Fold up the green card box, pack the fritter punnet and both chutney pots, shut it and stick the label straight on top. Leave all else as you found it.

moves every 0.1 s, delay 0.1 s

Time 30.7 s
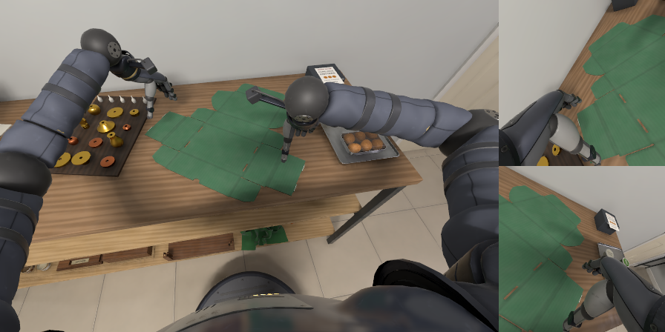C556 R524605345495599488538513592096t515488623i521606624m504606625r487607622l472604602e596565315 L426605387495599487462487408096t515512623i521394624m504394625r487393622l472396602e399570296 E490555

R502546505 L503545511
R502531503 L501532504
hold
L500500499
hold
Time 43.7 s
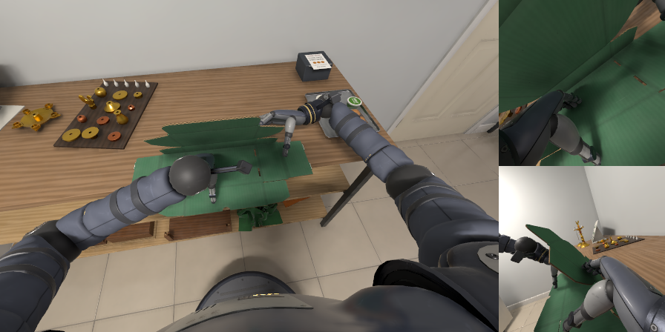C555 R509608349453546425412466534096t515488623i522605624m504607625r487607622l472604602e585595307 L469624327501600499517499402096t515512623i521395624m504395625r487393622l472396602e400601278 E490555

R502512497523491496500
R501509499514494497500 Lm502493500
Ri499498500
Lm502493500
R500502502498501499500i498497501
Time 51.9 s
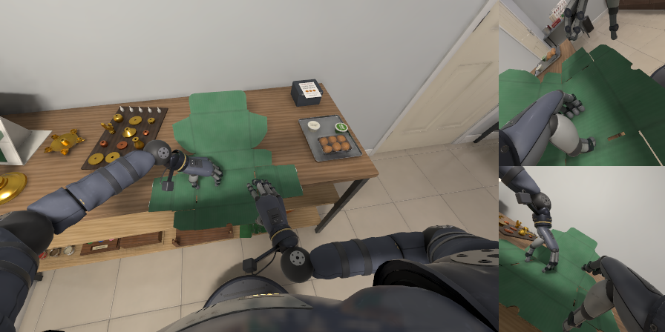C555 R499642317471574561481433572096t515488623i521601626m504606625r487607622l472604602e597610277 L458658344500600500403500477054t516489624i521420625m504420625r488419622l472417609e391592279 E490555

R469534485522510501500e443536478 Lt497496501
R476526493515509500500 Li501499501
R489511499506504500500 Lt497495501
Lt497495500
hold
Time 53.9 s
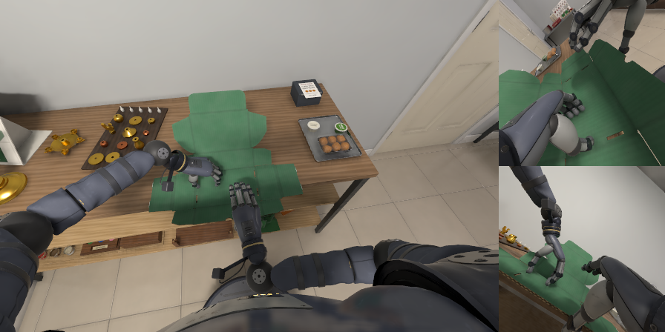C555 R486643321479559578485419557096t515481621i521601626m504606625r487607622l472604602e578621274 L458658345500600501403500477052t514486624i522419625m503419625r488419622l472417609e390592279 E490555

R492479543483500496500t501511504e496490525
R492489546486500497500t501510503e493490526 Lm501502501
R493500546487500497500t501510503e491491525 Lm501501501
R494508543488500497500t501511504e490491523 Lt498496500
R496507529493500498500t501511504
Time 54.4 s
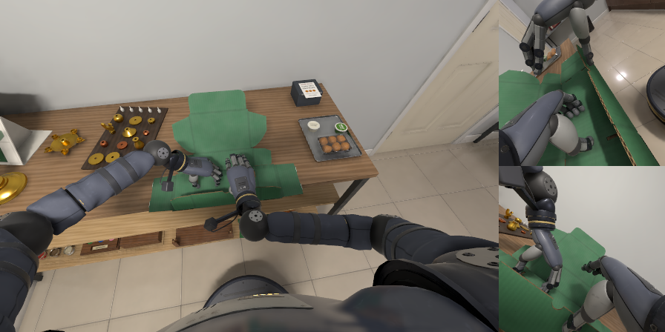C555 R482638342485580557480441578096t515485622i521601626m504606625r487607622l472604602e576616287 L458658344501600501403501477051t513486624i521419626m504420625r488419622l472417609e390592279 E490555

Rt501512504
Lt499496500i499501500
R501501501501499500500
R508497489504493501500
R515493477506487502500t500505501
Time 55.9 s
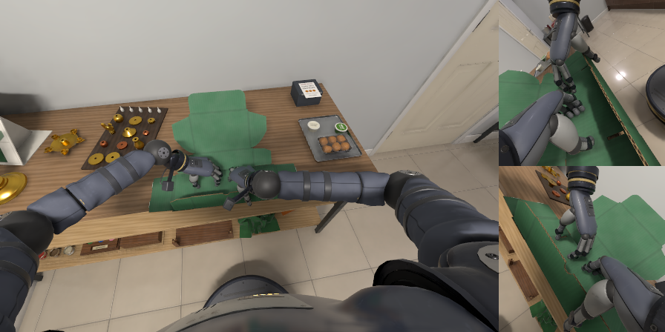C555 R487656336498600503443497582096t514488623i521602626m504606625r487607622l472604602e583598306 L458658344500600500403500477051t514486625i521420625m505420625r488419622l472417609e391592279 E490555

R504517496 Lt501498500
R504515497499501500500t501500500
R504515498
Ri501504499
Ri501504499m500495503 Lt502499500
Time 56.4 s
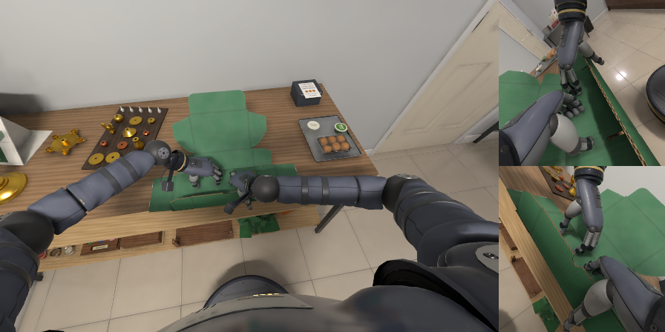C555 R488659336498600504443496582096t515488623i521603625m504610623r487607622l472604602e583600305 L458658345500600501403500478051t514486624i521420625m504420625r488419622l472417609e391592279 E490555

Ri501504499
Rm500494504 L497511498t503503500i500497500m499494500r500496500l500496500
Rt500500499m500493503 L494494498499498500500t503505500i501495500m499491500r500495500l501498500
Ri499500500m500492503 L488476497499495499500t503507500i501494500m500491500l501498500
R503512500495500497500t500500499 L475464497501487497500i500497500m500497500l500498500e469481480
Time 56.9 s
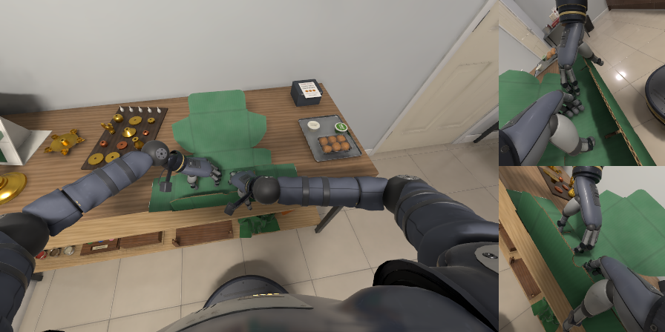C555 R488659335497600505443494582096t515487622i522606624m504608624r487607622l472604602e583600304 L456656343500600500403500476059t516489624i521416625m503414625r488415622l473415609e389591278 E490555

R503512499t500499499i499500500m499493503 L463467493502480496500t499502500i500499500m501501500e462479469
Rt500497499 L457471492502477496500m500503500
Ri500499500m499492503 L457473493501477496500
L459476496500477495500
Rm500491504 L463483498497478493500
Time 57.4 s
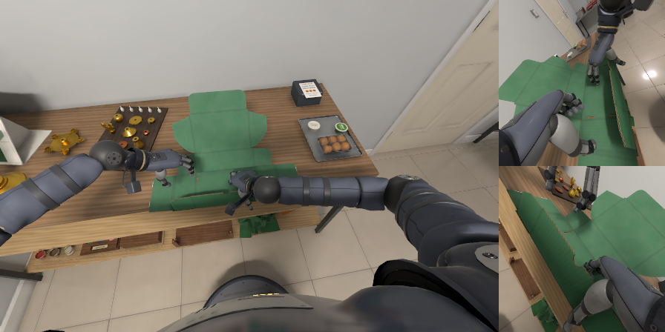C555 R488659335497600505443494582096t515484621i521605624m504608624r487607622l472604602e584600304 L437638339506600505419508442063t516492624i521414625m504414625r488414622l472412609e372581262 E490555

L469495503492480491500
L474507508488482489500
L476512511486482487500
Rm499491502 L477513511486482487500
Rt499501500m499491502 L477513510486482487500
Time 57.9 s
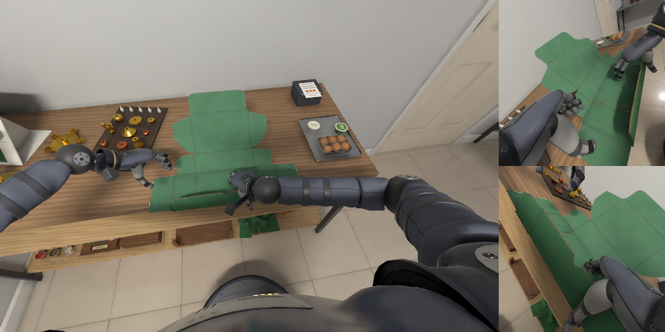C555 R488659335497600505443494582096t515484621i521605624m504607626r487607622l472604602e584600304 L422638341526596493448508415063t516492624i521414625m504415625r488414622l472412609e367578253 E490555

L479513512485483488500
L487517526483485489500
R503513499m500490502 L496519541482488491500e526511546
L502519546482490493500e534509554
L503517543483491494500
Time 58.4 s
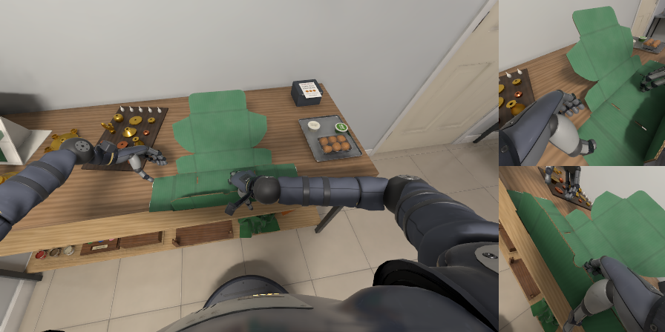C555 R488659335497600505443494582096t514484620i521605624m504607625r487607622l472604602e584600304 L416645353549583475473488405063t516492624i521414625m504415625r488414622l472412609e374583263 E490555

L513514529488493495500
Rm499490503 L531508513494497498500
L532505503
L517503501
hold
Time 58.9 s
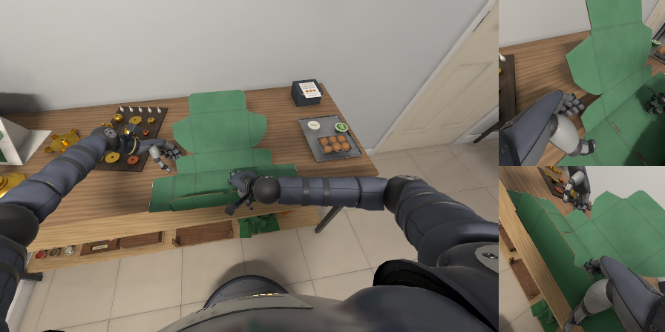C555 R488659335497600505443494582096t514484620i521605624m504607625r487607622l472604602e583600304 L427649362556576467479475406063t516492624i521414625m504415625r488414622l472412609e387586280 E490555

L499502501
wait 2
Rm500489503
L500502502
L500503503
Rt501500500
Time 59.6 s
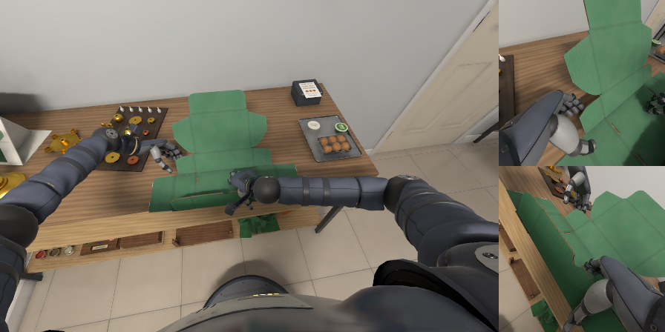C555 R488659335497600505443494582096t514484620i521605624m504607625r487607622l472604602e583600304 L427649362556576467479475405063t516492624i521414625m504415625r488414622l472412609e387586279 E490555

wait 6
Rt499500500m500488504
hold
hold
hold
hold
Rm500489502
Le503507498
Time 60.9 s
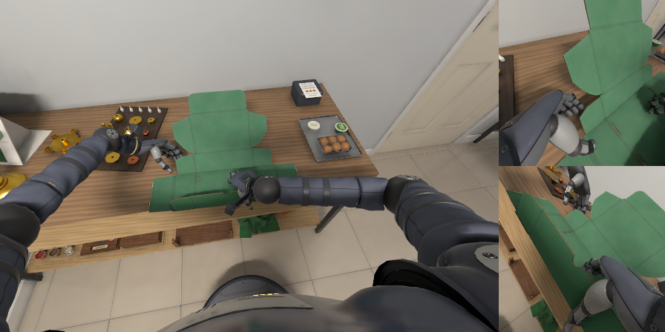C555 R488659335497600506443494582096t515484620i521605624m504606626r487607622l472604602e583600304 L427650362556576467479475405063t516492624i521414625m504415625r488414622l472412609e388587280 E490555

Le506512496
L500502502e508513496
Rm500489502 Le509513496
Le509513496
Le508511497
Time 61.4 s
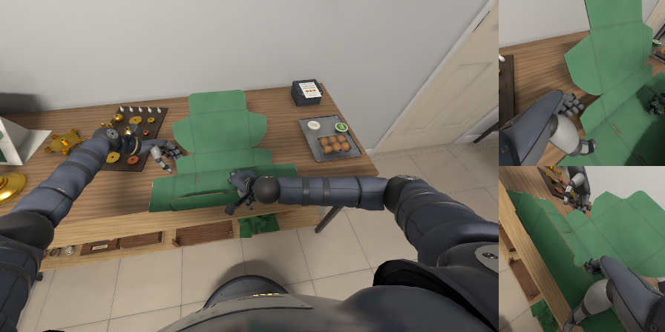C555 R488659335497600505443494582096t515484620i521605624m504606625r487607622l472604602e583600304 L427650362556576468479475405063t516492624i521414625m504415625r488414622l472412609e391592278 E490555

hold
L500501501500500500500
hold
hold
L500501502
L501500498502500500500
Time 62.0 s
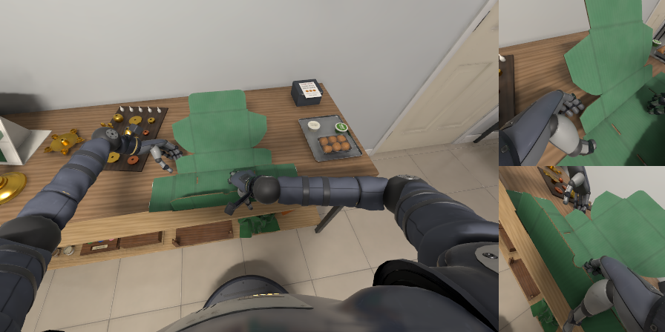C555 R488659335497600505443494582096t515484620i521605624m504606625r487607622l472604602e583600304 L427650362556576468479475405063t516492624i521414625m504415625r488414622l472412609e393595277 E490555

L506498483508500500500
L511495469514500501500
L517495466519499503500
L523496472523497505500
L530499482522495506500i500502500
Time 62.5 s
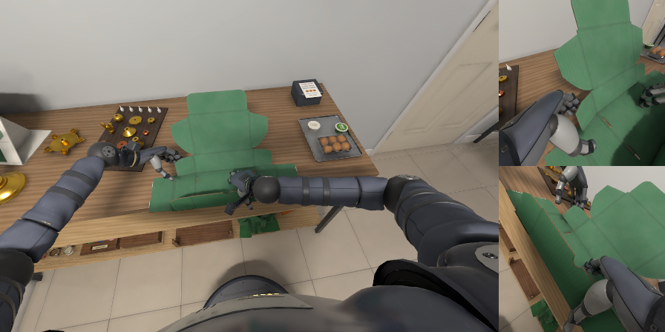C555 R488659336497600505443494582096t515484620i521605624m504606625r487607622l472604602e584600304 L431648352554583484481493402063t516492624i521413625m504415625r488414622l472412609e384599260 E490555

L534500492520493507500
L536504501518492509500i501502500e524530479
L536509509517491510500e549546482
Rm500490503 L531512514514490510500i502500500e562547484
L517509510508493507500i502499500e543529490
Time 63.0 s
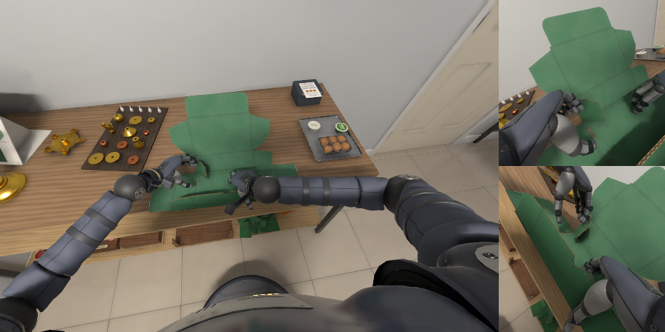C555 R488659336497600505443494582096t514484620i521605624m504606625r487607622l472604602e584600304 L447649350540589523492528404062t516492624i520417625m504415625r488414622l472412609e392612244 E490555

Li501498500
L499503503
hold
hold
Li500499501
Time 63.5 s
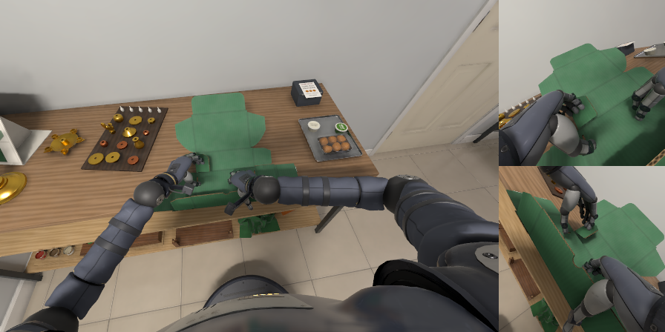C555 R488659335497600505443494582096t514484620i521605624m504607625r487607622l472604602e584600304 L451651352533589532496535406062t516492624i522415625m504415625r488414622l472412609e402620241 E490555

Rm500489503
Li499499500
hold
L500502501499500501500
Rt501500500 L498502488498499508500
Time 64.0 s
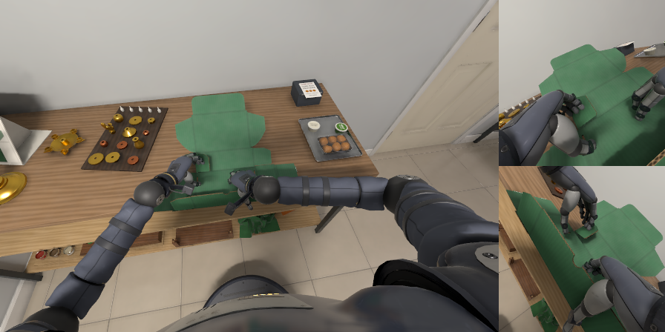C555 R488659335497600505443494582096t514484620i521605624m504607625r487607622l472604602e583600304 L451651352533589531496535406063t516492624i521415626m504415625r488414622l472412609e402620241 E490555

L496501473497498518500
Rm500489503 L492499467497501521500
L487499471497505518500
L479500480496513512500
Rt499500500 L472500488495520506500i500501500
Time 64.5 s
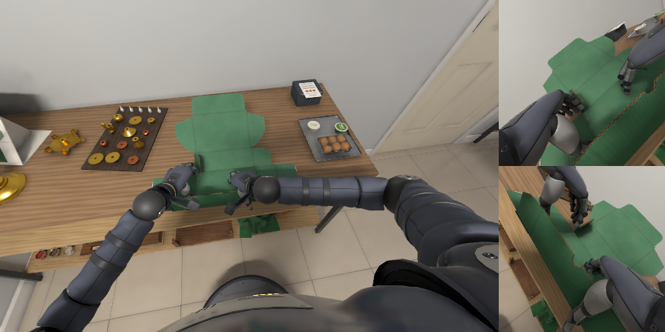C555 R488659335497600505443494582096t515483620i521605624m504607625r487607622l472604602e583600304 L447651339508596528486529405063t516492624i521414625m504415625r488414622l472413609e400620233 E490555

Rm500488502 L466499488495521502500t499500500
L464500484496517500500
L464500478498511500500
L464500472
L473502466501499499500
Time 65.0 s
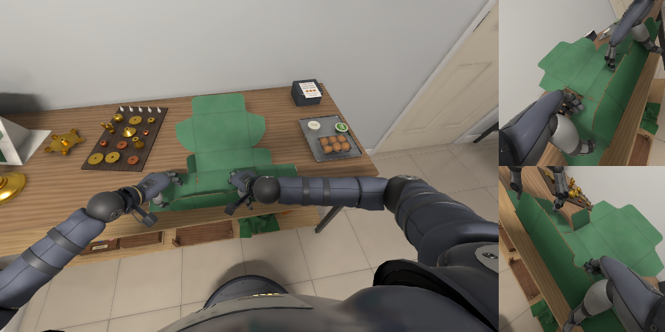C556 R488659335497600505443494582096t515483620i521605624m504606625r487607622l472604602e584600304 L430650329509598519456521413062t515491624i521415625m504415625r488414622l472412609e375597231 E490555

L484504461502495498500
L498506458503491498500e502492453
L509507457504487498500e515505448
L525506468505487498500e532526452
L538505485504490499500e546543464
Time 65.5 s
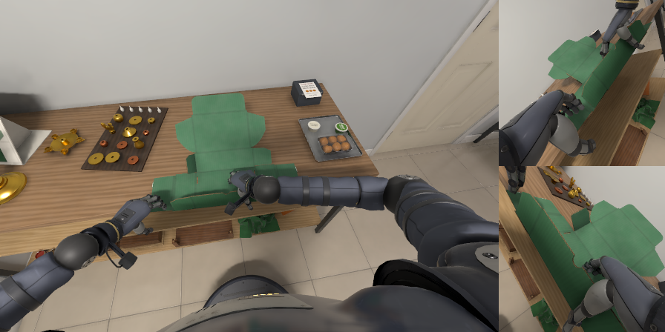C555 R488659335497600505443494582096t515483620i521605624m504606625r487607622l472604602e584600304 L424652308509596525467527410062t515491624i521415625m504415625r488414622l472412609e372588209 E490555

L532502510501494500500e537541495
Rt499500500 L518501532498497501500e515529528
Rm500488503 L511500543494499501500e504523549
L513498543490500502500e506521556
Rt500502501 L523495535488499503500
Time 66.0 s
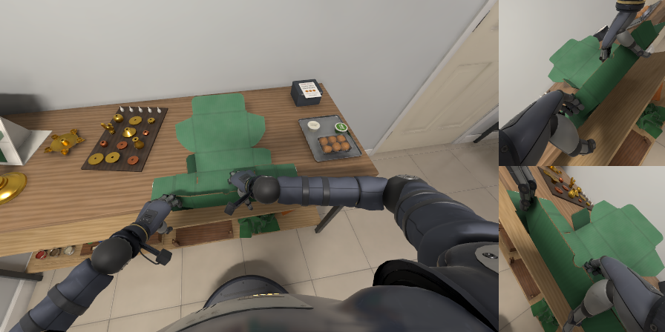C555 R488659336497600505443494582096t514483620i521605624m503607625r487607622l472604602e583600304 L437653314506596526477527406060t515491624i521415625m503418625r488414622l472413609e385606211 E490555

Rt501504502m503486503 L534495525487497503500m501493501
Rt501504502 L539496511486494502500m502491501
Rt501503502m505482504 L538497499486491502500m502489501
Rm505481503 L526498495491492501500m502488500
Rm506481504 L511499498496497501500m502489500
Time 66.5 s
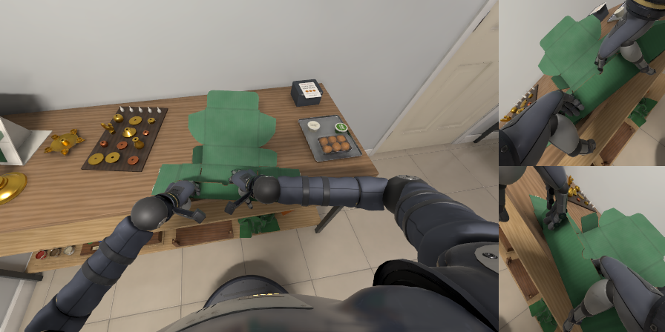C555 R488659336497600506444494583096t515487622i521605624m500610624r487607622l472604602e583600304 L452650322501600504486504401059t515492624i521415625m504420625r487415622l472413609e400620233 E490555

Rm506481503 L502501501m501490500
Rm506482503 Lm501491500
Rm506483503
hold
hold
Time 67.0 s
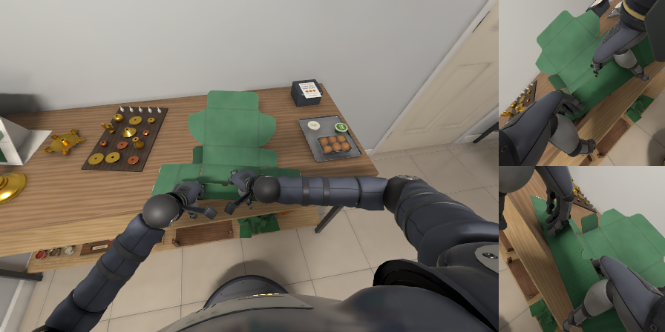C555 R488659336497600506444494582096t515488623i521605624m504604625r487607622l472604602e583600304 L455650321500600501489501401061t515492624i521415625m505415625r488414622l472413609e404621235 E490555

Rm502488503 Lm500491500
hold
Rm501491503
Rm501491503
Rm500492503
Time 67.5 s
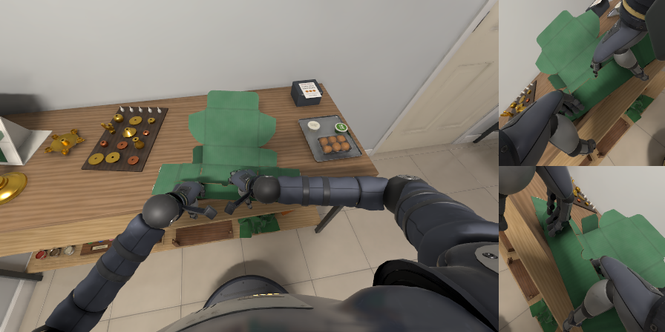C555 R488659336497600506443494582096t515487623i521605624m506602626r487607622l472604602e583600304 L455650321500600500489500401062t515492624i521415625m504414625r488414622l472413609e404621235 E490555

Rm500493503
hold
Rm500494502
Lm501493500
Rm500495502
Lm501494500
Rm500496502
hold
Rm500497502
Rm500497503
Rm500498503 Lm500495500
hold
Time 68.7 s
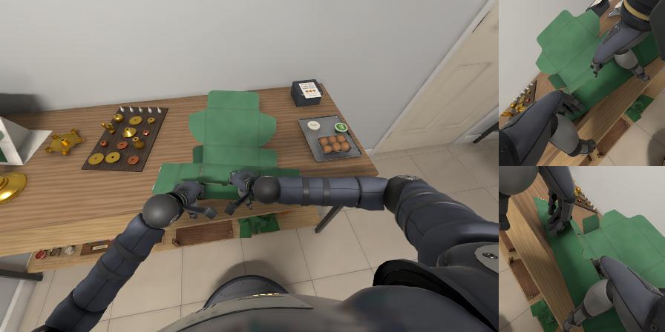C555 R488659336497600505443494582096t515487623i521605624m504604625r487607622l472604602e583600304 L455650321500600500489500401062t515492624i521415625m504414625r488414622l472413609e404621235 E490555

Rm501497502
R503515498 L491503500503504499500
R503516498 L474506495508510498500m500497500
R503516497 L461507492512515497500m500498500
R503517496 L454507494513515496500
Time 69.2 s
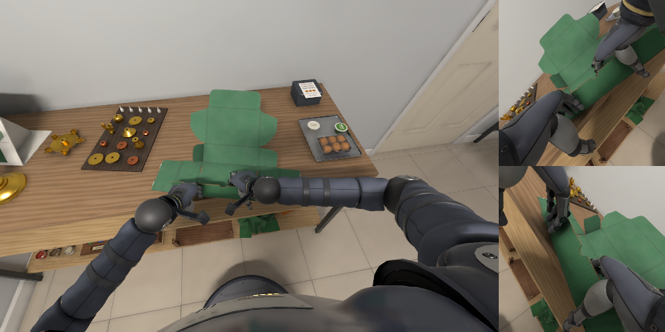C555 R488659335497600505443494582096t515487623i521605624m504609625r487607622l472604602e583600303 L450651320501600506483506402064t515492624i521415625m504411625r488414622l472413609e397618230 E490555

R503518496m500493503 L453508500513515495500m500501500
R504519497m501491503 L456508507512515495500m500503500
R504519497m501490503 L465506509509511496500m500504500
Rm502488503 L482503507505505498500
Rm502487504
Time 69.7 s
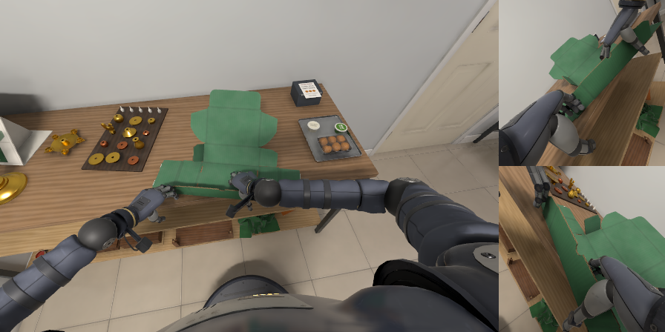C555 R488660335496600507443492582096t515488623i521605624m503611624r487607622l472604602e584601303 L428654320512596527459529414063t515492624i521415625m504413626r488414622l472413609e373595221 E490555

Rt499500500m502487504 L501501502
Ri501500500m502486504
Rm502484505
Rt500501500m502483505
Rm502483505
Rm502482504 L500501509
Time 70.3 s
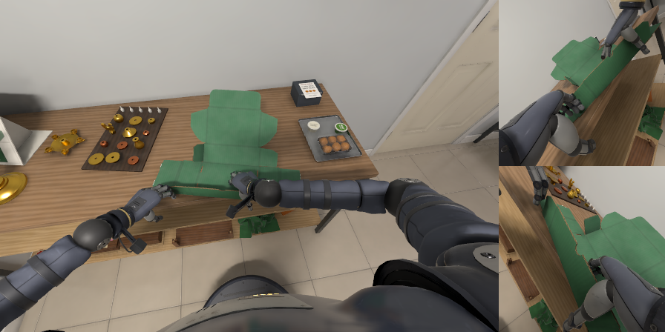C555 R488660335496600507443492582096t515488623i521605624m504611624r487607622l472604602e584601303 L427654321513595528458531415062t515492624i521415625m504414626r488414622l472413609e372593221 E490555

Rm502481504 L500502521499499500500
L501501530497499500500
Rm502480504 L504500532496499502500
Rt500499500m502479504 L510499530495500503500
L517498526493500503500
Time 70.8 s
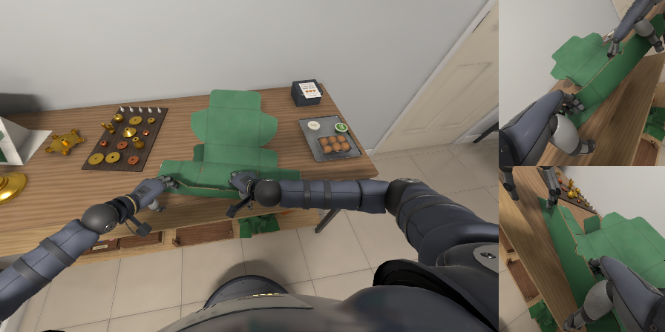C555 R488660335496600507443491582096t515489623i522605624m504610624r487607622l472604602e584601303 L428654330512596525459528413061t515492624i521415625m504415626r488414622l472413609e374597230 E490555

Rt501500500m501479504 L523497520492500503500
Rm501478504 L527497512492500503500
Rt501501500m501477504 L529497504493499504500i501498500
L530497498493497504500
Rm502477504 L528497491492495503500
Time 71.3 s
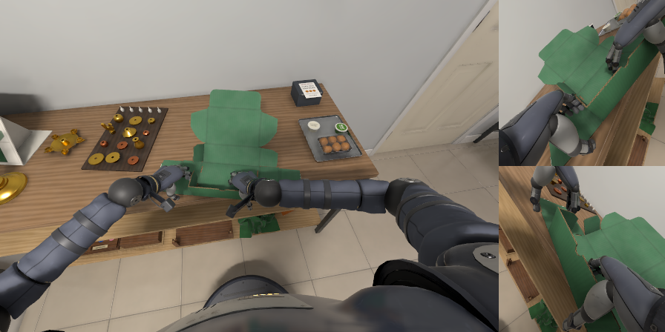C555 R488660335496600508443491582096t516488623i522605624m504609624r487607622l472604602e584601303 L441652338506599512458514410061t515492624i521416625m504415625r488414622l472413609e383605244 E490555

Rm502476504 L524496486491493503500
L517497487492493503500
Rt499501500m502475504 L508499494496496502500
L501501500
Rt499502500
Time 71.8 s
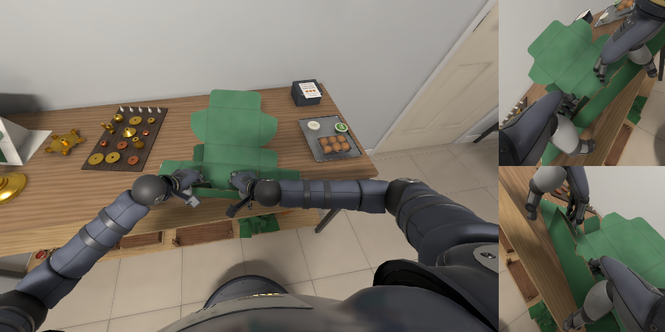C555 R488660335496600508443491582096t516489623i522605624m504609625r487607622l472604602e584601303 L451650331500600500468500405062t515492624i521414625m504415625r488414622l472413609e390611248 E490555

Rm501474504
Li500501500
Rt500502500m501474504
hold
Rm501473503
Rt500501501 Li500502500
Rm502473503
hold
Rt500501500
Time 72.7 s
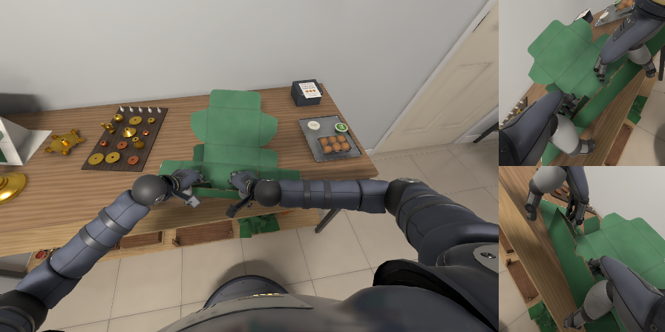C555 R488660335495600508443491582096t515492624i522605624m504608625r487607622l472604602e584601303 L451650331500600500467500405062t515492624i521414625m504415625r488414622l472413609e390610248 E490555

Rt500500499m502472502 Li500502500
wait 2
Rt500501501 Li500502500
hold
Rm501472502
hold
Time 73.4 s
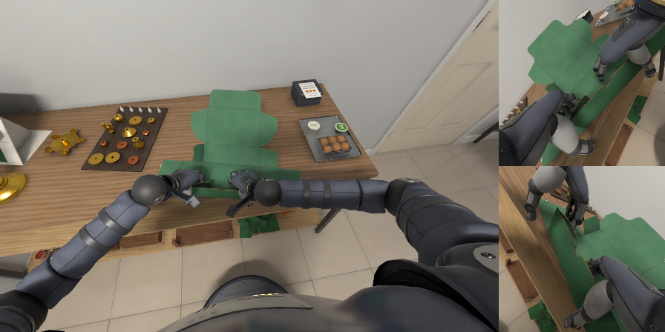C555 R488660336496600508443491582096t516492624i522605624m504607625r487607622l472604602e584601302 L451650331500600500467500405062t515492624i521414625m504415625r488414622l472413609e390610248 E490555

Rt500500499 Li500503500
Rt500499499
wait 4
Rm501472501
Li500501500
Rm502471501
hold
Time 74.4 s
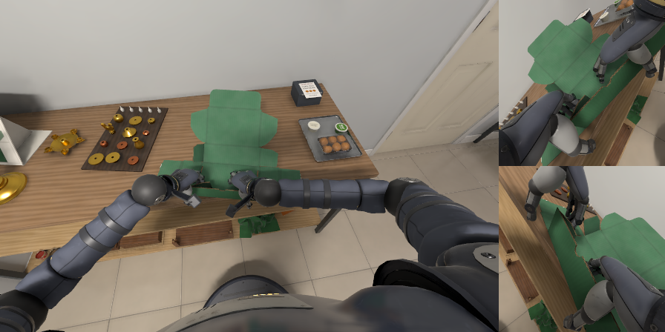C555 R488660336496600508443491582096t516491623i522605624m504607625r487607622l472604602e584601302 L451650331500600500467500405062t515492624i521415625m504415625r488414622l472413609e390610248 E490555

hold
Rt499501500
Rm501471502 L500504501
R504516495 L501514499498500501500
R503513496 L502522498496500501500
R503511497 L501517499
R503510497 L500506499
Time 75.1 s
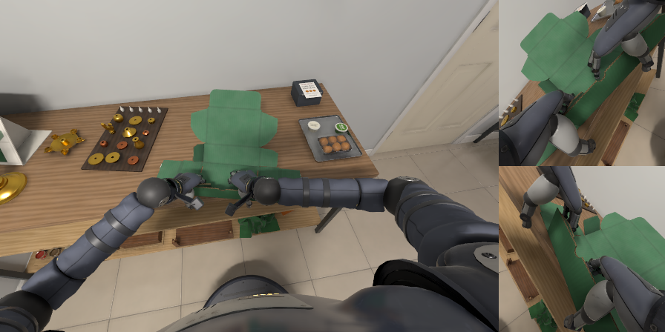C556 R488659336496600507443492582096t515492623i522605624m504605625r487607622l472604602e584600303 L451656330499600497467497405062t515492624i521415625m504415625r488414622l472413609e392612247 E490555

R503510496 L501501491500497500500e497500495
Rm501476501 L502500484500495500500e498502489
Rm500480501 L503500484500494500500i500501501e502504488
Rt500500501m500486501 L504500488500494500500
Rm500490502 L505502489499494500500
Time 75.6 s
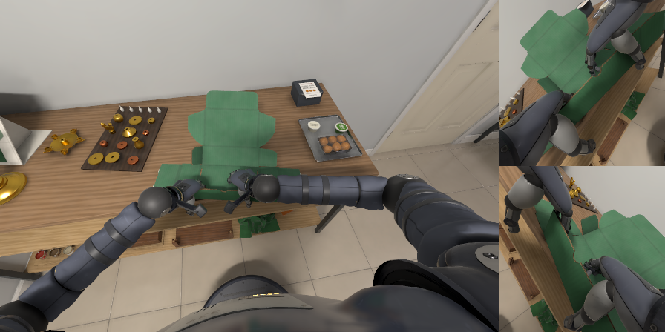C555 R488658336497600505443494582093t515492623i522605624m505594626r487607622l472604602e583600304 L452656325500600497475497403063t515492624i521413626m504415625r488414622l472413609e392612244 E490555

Rm499493502 L505502490499495500500i500504500
Rm499496502 L504502493500497500500i500505500
Rt501503500m498499502 Li500506500
Rm498501502 Li501507500
Rt500502500m498504502 Li501508500
Rt499501501m498506502 Li501509500
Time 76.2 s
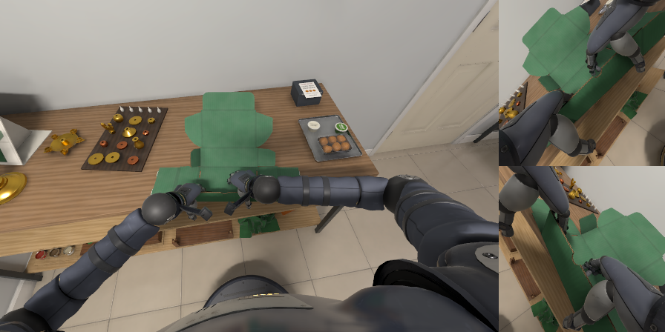C555 R488658335497600505442494581093t516492623i522605624m505594626r487607622l472604602e583600304 L453656322500600497482497402064t515492624i520411625m504414625r488414622l472413609e394615241 E490555

Rm497508501
Rt500502501m497511501 Li501510500
Rt500502500m497512500 L501502499i501511500
Rm497514500
Rm497516500 Li501512500
R503512499m497513499 L503502498
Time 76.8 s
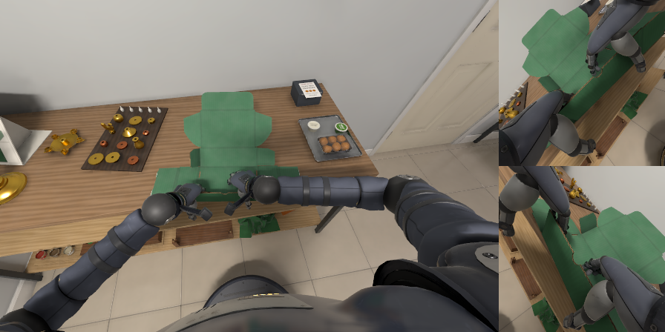C555 R488659335497600504442495581096t516492623i522605624m504601626r487607622l472604602e583600304 L453656322500600497482497402063t515492624i521412625m504414626r488414622l472413609e394615241 E490555

R503511495m498507500 L504502497499500500500i501511499
R503510493m499501500 L506502494499498500500
R503509492t500501501m500497502 L508502490499496500500
R504508492i499500500m500494502 L508502489499495500500
R504508492m500491503 L508502489499494500500i500506500
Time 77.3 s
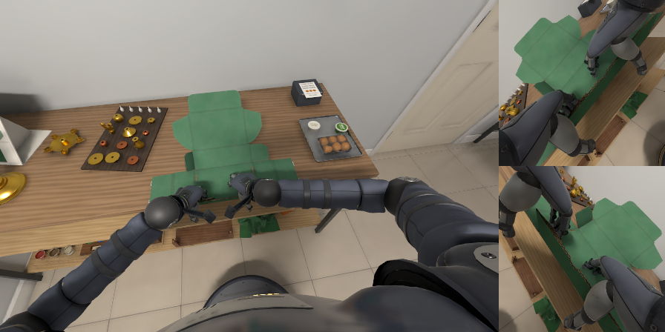C556 R488659332498600504443495582096t515492623i522606624m503617623r487607622l472604602e584601302 L455656319500600497485497401061t515492624i521418625m504414626r488414622l472413609e396616239 E490555

R503508494m500488504 L509502490499494500500
R503508494t500500499i500498501m500485504 L508501491499495500500i500504501
Rm501483504 L506501493499497500500
Rm501481503 Li501503501
R503508498i500499500m501480503 Li501503500
